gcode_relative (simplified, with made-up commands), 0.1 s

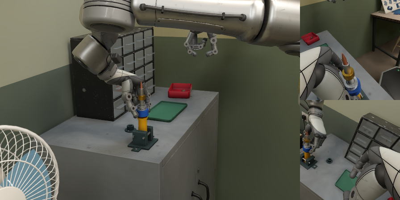R 493 -94 1139, -9 22 -97, 93 37 0, 16, tips 16 28 122, 18 74 124, 7 47 80, -11 43 71. L 554 171 1010, -40 2 -92, 2 100 1, 26, tips 14 -22 134, 16 -80 135, 7 -47 80, -11 -43 71. Base. Camera -66 1000 1364, 55 -78 -30, -82 -57 -2

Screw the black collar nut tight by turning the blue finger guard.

T2 G91 G1 X0.8 Y-0.3 Z0.8 A0.1 B0.0 C10.5 S25.6
